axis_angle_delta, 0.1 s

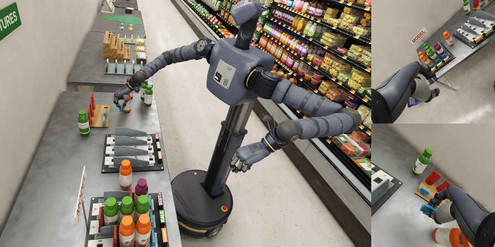R 517 -376 125, 0 0 -100, 93 -38 0, 3, tips 15 35 124, 23 53 125, 7 54 125, -10 40 58, -21 40 52. L 367 433 318, -1 0 -100, -91 41 1, 18, tips 15 -30 124, 24 -64 125, 6 -63 125, -10 -41 66, -21 -39 59. Base. Camera 944 759 921, -52 -62 -59, -82 54 16

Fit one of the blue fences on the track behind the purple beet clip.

right position: -1.7 5.4 0.0; rotation: 0.32 -0.08 -0.95 0.7; gripper: 0.0; thumb: 0.1 1.4 -0.5; index: -0.2 -0.8 -0.3; middle: -0.1 -0.7 -0.4; ring: 0.0 0.1 -0.1; little: 0.1 0.0 0.0
left position: 0.0 0.0 0.0; gripper: 1.8; thumb: 0.0 0.1 0.0; index: 0.0 0.0 0.0; middle: 0.0 0.0 0.0; ring: 0.0 0.0 0.0; little: 0.0 0.0 0.0
base: 0.0 0.0 0.0
